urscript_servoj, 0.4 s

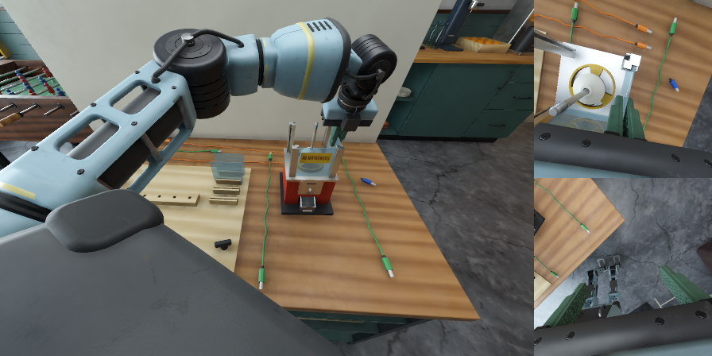R joints 148 54 -86 107 -57 115 -120, 379 -281 405, -1 1 -100, 0 -100 -1, 110. L joints 126 14 -104 63 -84 86 -101, 636 123 211, 17 11 -98, 52 -86 -1, 3. Torso joints 452. Base. Head 32 45. Camera 155 43 520, 60 37 -71, 53 -85 0
servoj([2.5771, 0.9507, -1.5062, 1.8593, -0.9961, 1.9985, -2.0932]) # right
rq_move(0) # right
servoj([2.1988, 0.2433, -1.8159, 1.0976, -1.4676, 1.4938, -1.7692]) # left
rq_move(247) # left
set_torso([0.452])
set_base([0.000, 0.000, 0.0000])
set_head([0.5604, 0.7886])

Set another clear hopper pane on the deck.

servoj([2.5786, 0.9497, -1.5054, 1.8582, -0.9953, 1.9997, -2.0926]) # right
servoj([2.1982, 0.2437, -1.8237, 1.1012, -1.4646, 1.4849, -1.7662]) # left
rq_move(220) # left
set_base([0.000, 0.000, 0.0002])
